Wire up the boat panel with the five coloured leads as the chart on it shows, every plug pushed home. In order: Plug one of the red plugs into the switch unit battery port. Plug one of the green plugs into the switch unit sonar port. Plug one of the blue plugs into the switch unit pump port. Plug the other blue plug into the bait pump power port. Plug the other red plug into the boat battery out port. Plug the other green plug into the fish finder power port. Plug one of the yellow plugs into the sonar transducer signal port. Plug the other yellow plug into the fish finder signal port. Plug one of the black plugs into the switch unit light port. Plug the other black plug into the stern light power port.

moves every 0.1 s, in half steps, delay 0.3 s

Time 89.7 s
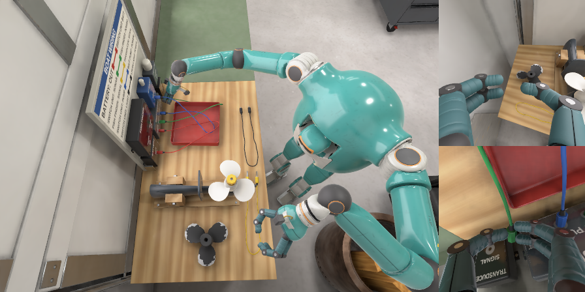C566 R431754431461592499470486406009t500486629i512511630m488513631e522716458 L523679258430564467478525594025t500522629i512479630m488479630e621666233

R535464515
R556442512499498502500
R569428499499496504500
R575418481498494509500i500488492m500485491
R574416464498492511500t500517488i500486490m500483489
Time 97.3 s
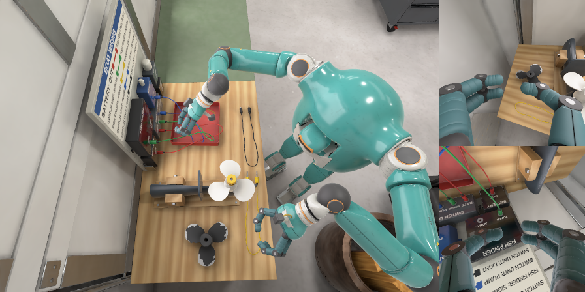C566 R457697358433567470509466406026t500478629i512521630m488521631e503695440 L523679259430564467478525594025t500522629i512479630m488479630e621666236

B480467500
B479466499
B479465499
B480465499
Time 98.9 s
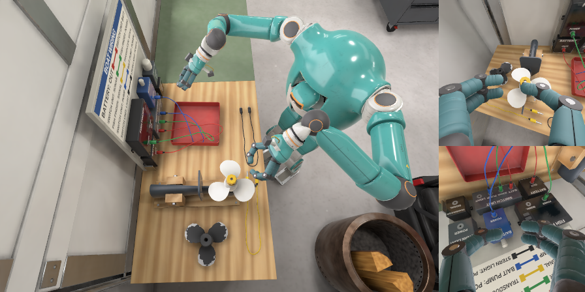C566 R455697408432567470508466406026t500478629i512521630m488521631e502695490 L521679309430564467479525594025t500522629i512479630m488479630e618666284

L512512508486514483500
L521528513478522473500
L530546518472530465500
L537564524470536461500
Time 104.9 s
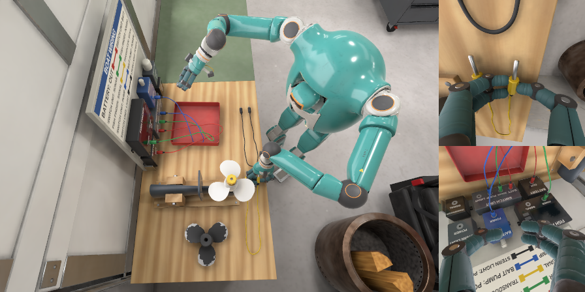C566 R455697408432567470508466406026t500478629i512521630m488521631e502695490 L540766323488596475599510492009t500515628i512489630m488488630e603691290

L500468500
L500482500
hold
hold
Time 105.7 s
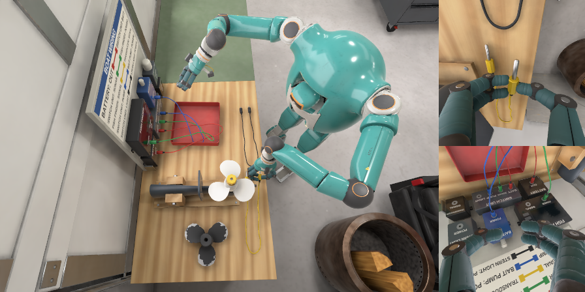C566 R455697408432567470508466406026t500478629i512521630m488521631e502695490 L540755323488596475599510492009t500514629i512489630m488488631e603685289

L485492603500486500500
L476488607500480500500
L462484605501470498500
L449480599500462500500
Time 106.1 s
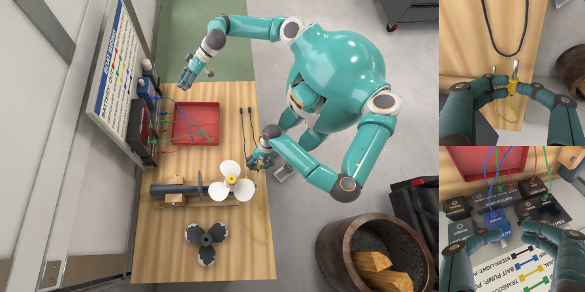C566 R455697408432567470508466406026t500478629i512521630m488521631e502695490 L539754338489596475599510495009t500514629i512489630m488488631e593687295

L434480588502454501500e426484600
L423482576502448501500e435472605
L418496564500444503500
L420516552500442503500
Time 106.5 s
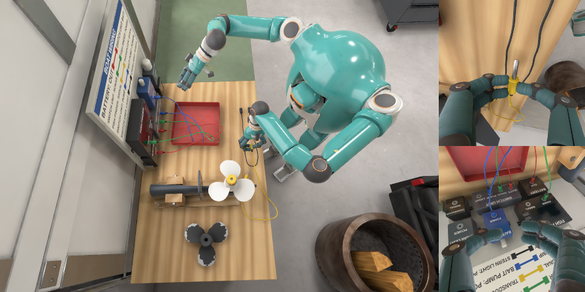C566 R455697408432567470508466406026t500478629i512521630m488521631e502695489 L532751361495596473598510516009t500514629i512489630m488488631e575688313

L441544534502458501500
L470568513500480503500
L489568501500494503500
L497550497
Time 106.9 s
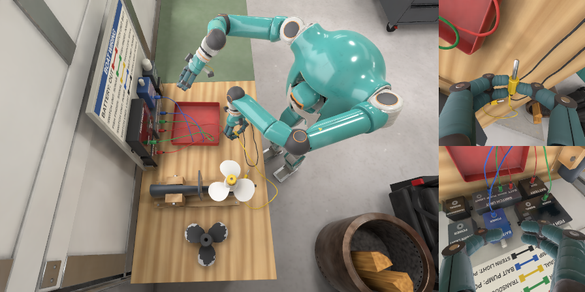C566 R455697408432567470508466406026t500478629i512521630m488521631e502695490 L515750376507596473583509555009t500514629i512489630m488488631e563686336

L498526499
hold
hold
hold
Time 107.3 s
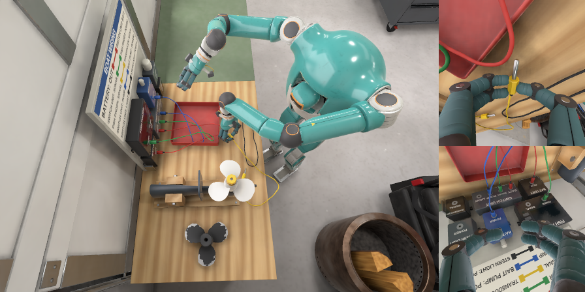C566 R455697408432567470508466406026t500478629i512521630m488521631e502695490 L512763378509596474578510562009t500514629i512489630m488488631e562693344

hold
hold
L501500498
hold
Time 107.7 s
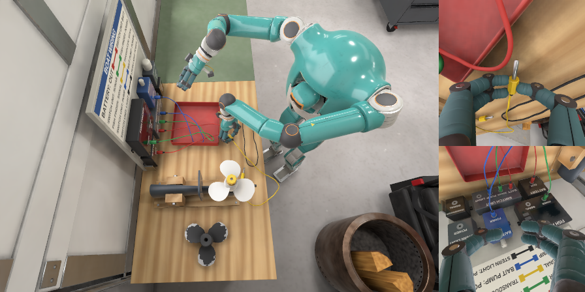C566 R455697408432567470508466406026t500478629i512521630m488521631e502695490 L512764378508596474578510562009t500514629i512489630m488488631e562694343

hold
hold
hold
hold
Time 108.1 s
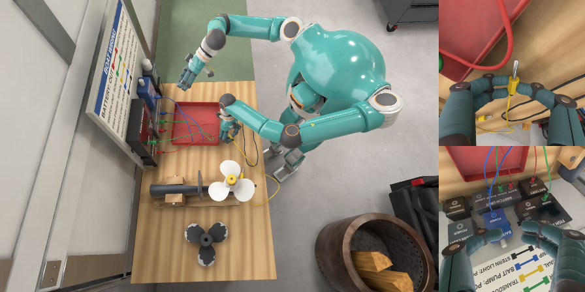C566 R455697408432567470508466406026t500478629i512521630m488521631e502695490 L512764378508596474578510562009t500514629i512489630m488488631e562694343

hold
Lt500488493i500511494m500512493
Lt500499500i500502500m500501500
Lt500501500i500499500m500499500
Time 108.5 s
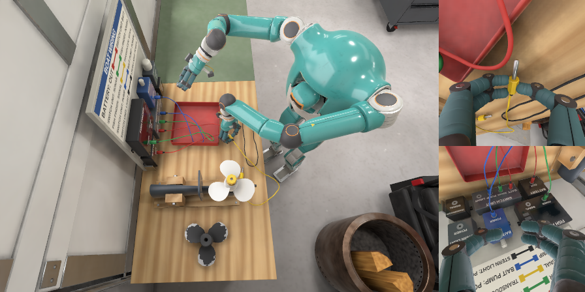C566 R455697408432567470508466406026t500478629i512521630m488521631e502695490 L512764378508596474578510562009t500514629i512489630m488488631e562694343

Lt500503500i500498500m500497500
Lt500503499i500497499m500496500
Lt500506499i500492499m500493500
Lt500505500m500493500
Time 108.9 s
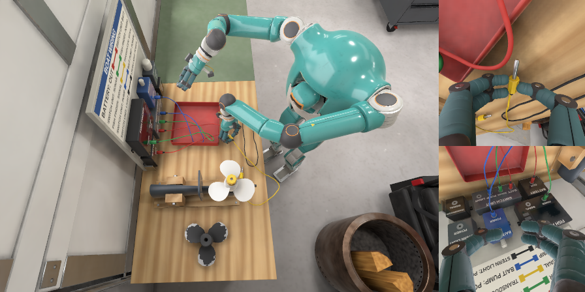C566 R455697408432567470508466406026t500478629i512521630m488521631e502695490 L512764378508596474578510562011t500516630i512488631m488488631e562694343

Li500494500m500495500
hold
hold
L500490497
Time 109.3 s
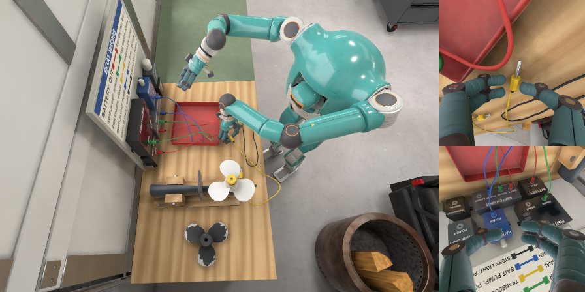C566 R455697408432567470508466406026t500478629i512521630m488521631e502695490 L512764378508596474578510562022t500521629i512482630m488481631e562694343

L504468493499500502500
L513442485498500506500
L525420471498502511500
L535408456497506516500
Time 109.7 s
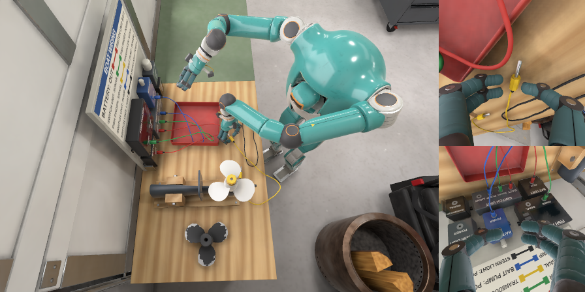C566 R455697408432567470508466406026t500478629i512521630m488521631e502695490 L512763378508596474578510562026t500523629i512479630m488479631e562693343

L542406446497506519500
L546408442497506519500
L548412436496506517500e552428418
L552414431496504517500e563426422
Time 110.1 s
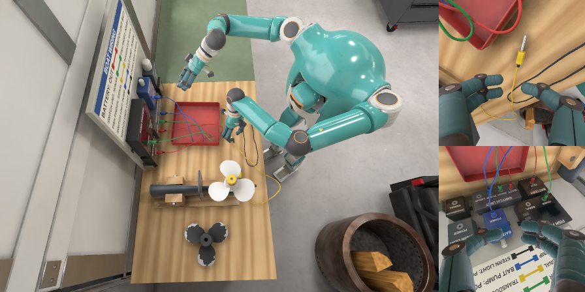C566 R455697408432567470508466406026t500478629i512521630m488521631e502695490 L516747371499596472578518560026t500523629i512479630m488479631e565683330

L553418430496504517500
L556422427497506516500
L556428424497506516500
L557430422496504517500
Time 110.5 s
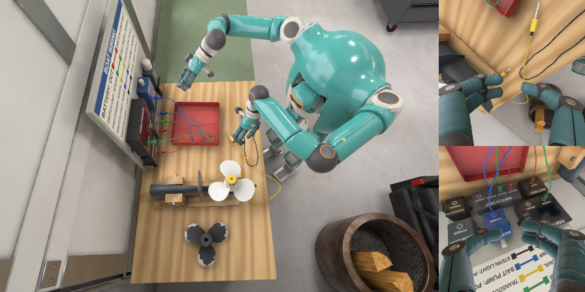C566 R455697408432567470508466406026t500478629i512521630m488521631e502695490 L526728357483594470576532556026t500523629i512479630m488479631e577669311

L558432421494504519500
L558436418494506519500
L561442415496506517500
L562444413497506519500
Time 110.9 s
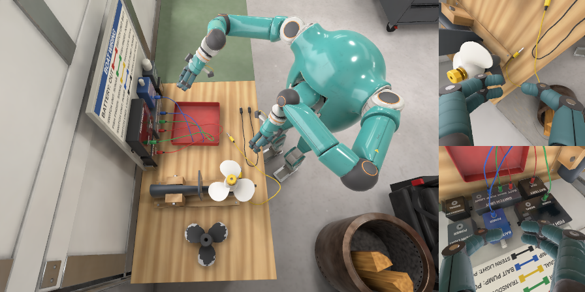C566 R455697408432567470508466406026t500478629i512521630m488521631e502695490 L537711340469590468573544552026t500523629i512479630m488479631e597660295

L562448411496506520500
L564452408494504522500
L566458406493504523500
L566466406495506524500
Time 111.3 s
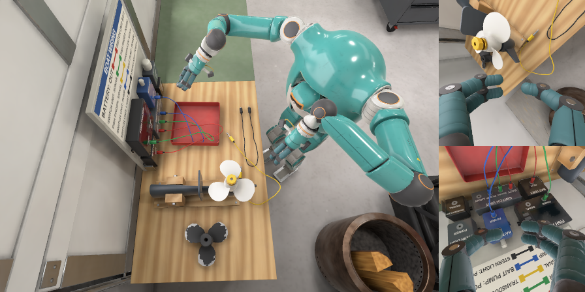C566 R455697408432567470508466406026t500478629i512521630m488521631e502695490 L550698321455583467568556547026t500523629i512479630m488479631e627656284

L566474409495508524500
L558480421493506523500
L544488440496504517500
L526494461499502510500
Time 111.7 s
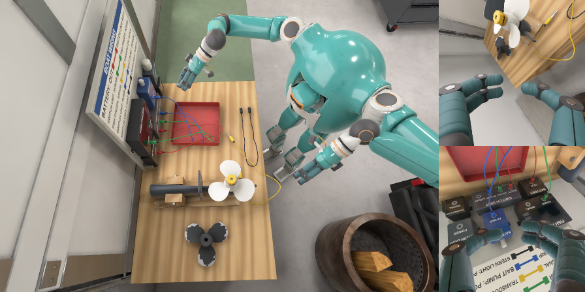C566 R455697408432567470508466406026t500478629i512521630m488521631e502695490 L563689301440573467560568542026t500523629i512479630m488479631e667654289

L510498482
hold
hold
R514504493498508493500
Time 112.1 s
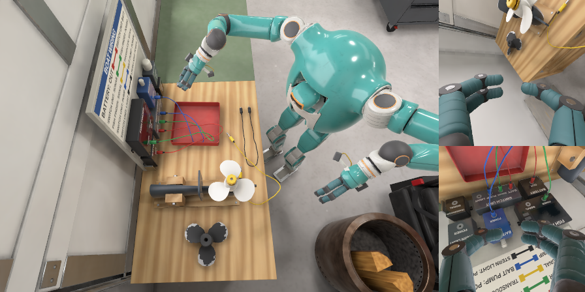C566 R456697408432567470508466406026t500478629i512521630m488521631e502695490 L573686288430564468552576538026t500523629i512479630m488479631e689650304

R530510484495514488500
R551528472486518483500 L498500499
R566546464480520480500e497528473
R574558461477520480500e498526477
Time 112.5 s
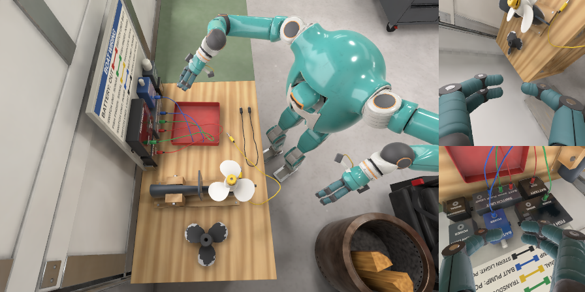C566 R457697407433568471505465406026t500478629i512521630m488521631e502695488 L573686287430564468552577538026t500523629i512479630m488479631e690650304

R579560458479518482500e498520475
R582564457489522480500e490504462
R579564458496526478500e485486444
R576566455505530476500e482480420
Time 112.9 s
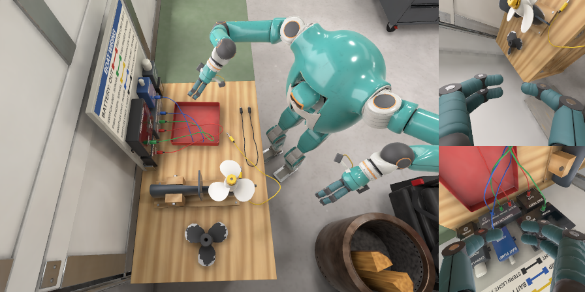C566 R470706400439573470487453413026t500478629i512521630m488521631e501700482 L573686287430564468552576538026t500523629i512479630m488479631e689650304

R575566456514534475500e486476398
R571564458520538477500e492474387
R567564460524540478500e501474387
R564568463524542478500e511478390
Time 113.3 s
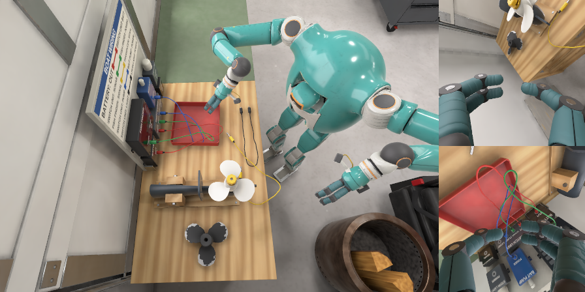C566 R487721390446581478463454419026t500478629i512521630m488521631e498699470 L573686287430564467552576538026t500523629i512479630m488479631e689650304

R560572465521542481500e518482399
R553578469517536486500e518488418
R544580474512528489500e518490436
R526568485505516494500e512492462
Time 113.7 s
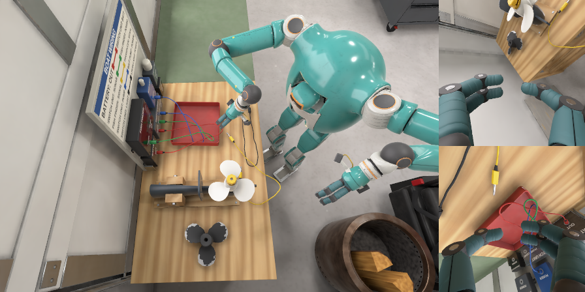C566 R503736382458590507434475429026t500478629i512521630m488521631e498694446 L573685287430564467552577538026t500523629i512479630m488479631e689650304

R512548495e506492484 L500498500499500502500
R506528500e501498496
hold
hold
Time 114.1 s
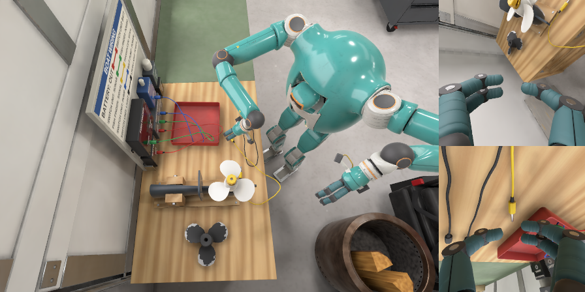C566 R512752377468591524419486443026t500478629i512521630m488521631e502691431 L573686287430564467552577538026t500523629i512479630m488479631e689650304

hold
R494512492500504500500e502492491
R488524484500506500500e507488482
R489534482500506500500e507502482
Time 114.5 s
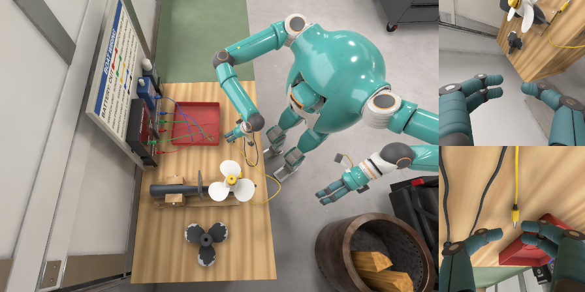C566 R512756377468592524419486443026t500478629i512521630m488521631e502691430 L573686287430563467552577538026t500523629i512479630m488479631e690650304

R494538489e506516490
R498540496500502500500
R497528497
R500520500
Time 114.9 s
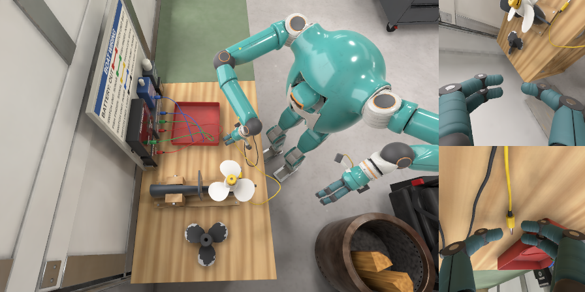C566 R510760374469592525417486446026t500478629i512521630m488521631e503690427 L573685287430563467551577538026t500523629i512479630m488479631e690650304

hold
hold
Rt500503501i500496501m500496500
Rm500495500
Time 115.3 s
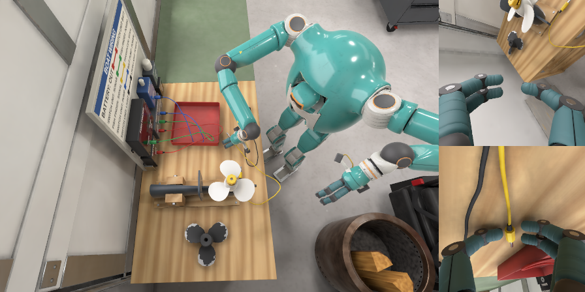C566 R510766374469592525416486447026t500478629i512521630m488521631e504694426 L573685287430563467552577538026t500523629i512479630m488479631e690650304

Rt500503501i500496501m500495500
Rt500503501i500496501m500495500
Ri500496501m500495500
Rt500502501i500496501m500495500
Rt500503501i500496501m500495500
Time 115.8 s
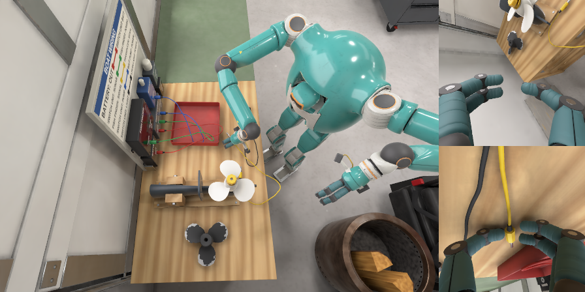C566 R510766373469592525416486447020t500481629i512520630m488517631e504694426 L573686287430563467552577538026t500523629i512479630m488479631e690650304

Ri500496501m500495500
Rt500498500i500496501m500500499
Ri500496501m500501499
Ri500496501
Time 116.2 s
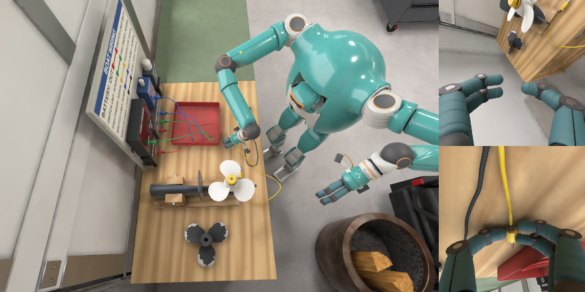C566 R510766373469592525416486447014t500484629i512517630m488512631e504694426 L573686287430563467552577538026t500523629i512479630m488479631e690650304

Ri500496501
Ri500496501
Ri500496501
Ri500496501
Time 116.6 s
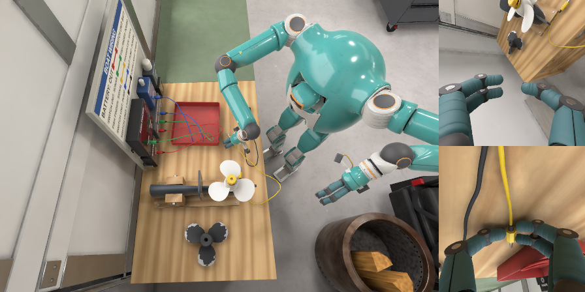C566 R510766373469592525416486447013t500482629i512514630m488513630e504694426 L573686287430563467552577538026t500523629i512479630m488479631e690650304

hold
Rt500505499i500498500m500496499
Rt500514493i500492496m500489494
Rt500521486i500486491m500483489
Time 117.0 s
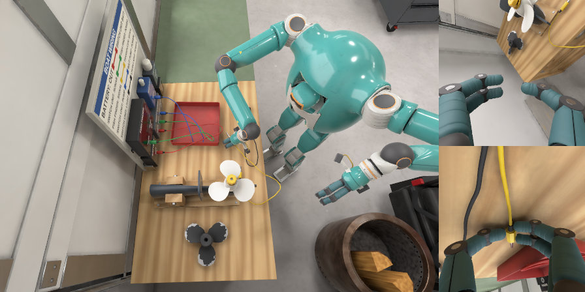C566 R510766373469592525416486447012t500482629i512510629m488513630e504694426 L573686287430563467552577538026t500523629i512479630m488479631e690650304

Rt500521485i500483490m500482488
R503504503t500522485i500482490m500481488
R503492503 L500500500
R500476503t500522485m500479488
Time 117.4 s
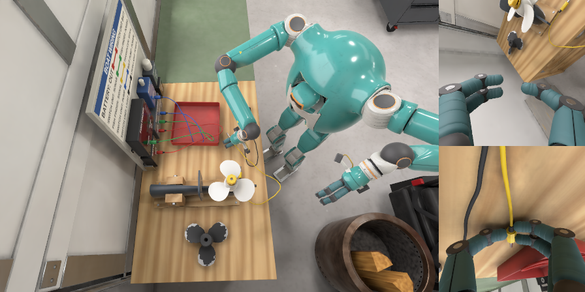C566 R510766373469592525416486447009t500485628i512510629m488512630e504694426 L573686287430563467552577538026t500523629i512479630m488479631e690650304

R499460502t500521485m500480488
R500456500t500518488i500486492m500482490
R500460500t500517489m500483490
R500470500i500487492
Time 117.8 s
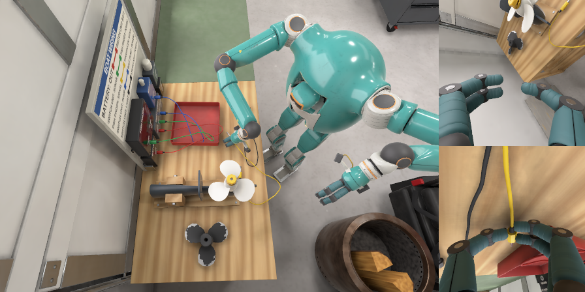C566 R510763374469592525417486447007t500486629i512509630m488512631e504693427 L573685287430563467552577538026t500523629i512479630m488479631e690650304

R500484500
hold
hold
hold
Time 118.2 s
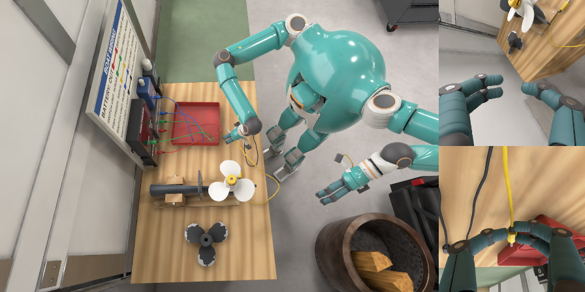C566 R510755373469592525417486447007t500486629i512509630m488512631e503688427 L573685287430563467552577538026t500523629i512479630m488479631e690650304

hold
hold
R498502499
hold
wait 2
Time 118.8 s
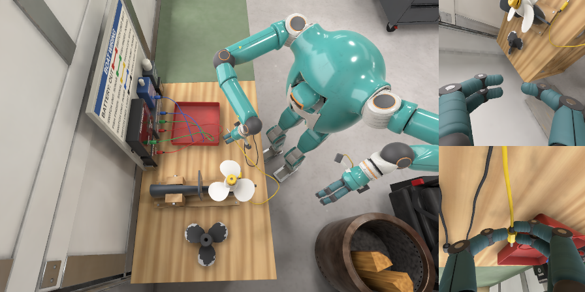C566 R510755374469592525417486447007t500486629i512509630m488512631e503688427 L573685287430563467552577538026t500523629i512479630m488479631e690650304

R495480506501496498500e496480507
R486460519503488500500e489452519
R466456545502472501500e478436553
R448468572503456503500e469446590
R435478587499448507500t500518488i500486492m500482490e471460618
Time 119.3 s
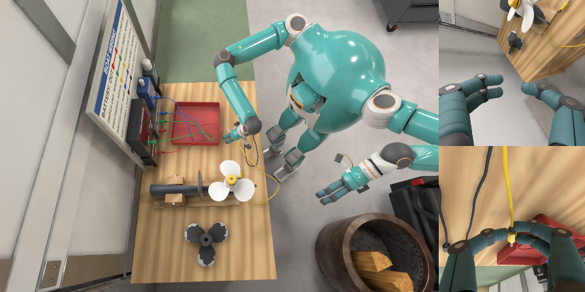C566 R510753374469592525417487446007t500486629i512509630m488512631e503687428 L573686287430563467552577538026t500523629i512479630m488479631e690650304

R430490593498448511500t500517489m500483490e478472635
R428496591499454513500e491484638
R428500591504458511500m500483490
R427502590510464506500
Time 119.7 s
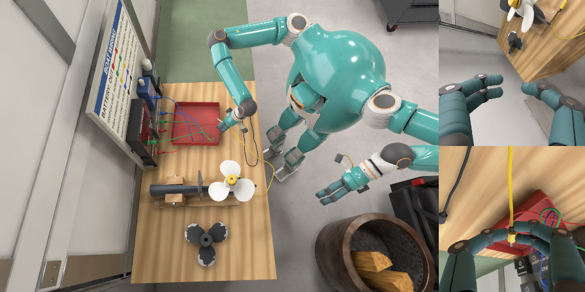C566 R499746387460590515437485424007t500486629i512509630m488512631e497675446 L573686287430563467552577538026t500523629i512479630m488479631e690650304

R427506590519468503500
R425504586525474498500
R425506586531478495500t500518487i500486491m500482489
R422508583535480490500t500520486i500484490m500481488
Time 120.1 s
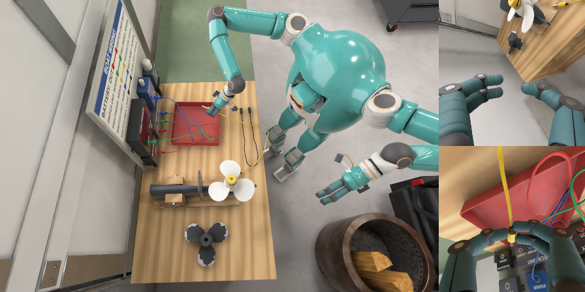C566 R483745407450586503466484407007t500486629i512509630m488512632e497671474 L573685287430563467552577538026t500523629i512479630m488479631e690650304

R421510582537480487500t500522483i500482488m500479486e508488518
R418510579539480486500t500523483m500478486e503490505
R414512574536478486500
R415518564528478490500
